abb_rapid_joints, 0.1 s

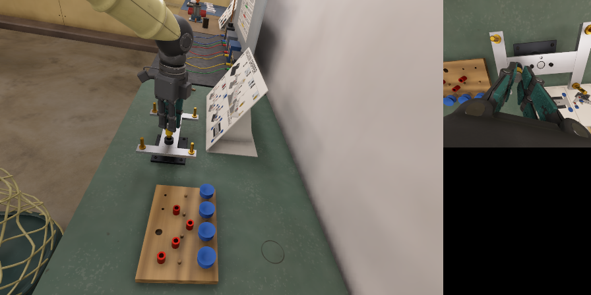R joints 140 9 34 94 -32 -59 68, 756 -20 1008, -1 0 -100, 46 89 0, 13. Torso joints 537. Camera 762 -584 1390, 21 75 -62, 98 -13 17
MoveAbsJ [140.3,9.1,33.8,94.5,-31.9,-59.0,68.0], vmax, fine, tool0;
g_MoveTo 13.1;
Set_torso [536.8];

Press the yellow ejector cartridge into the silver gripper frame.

MoveAbsJ [139.8,8.8,33.4,94.7,-32.1,-58.0,68.1], vmax, fine, tool0;
g_MoveTo 0.0;
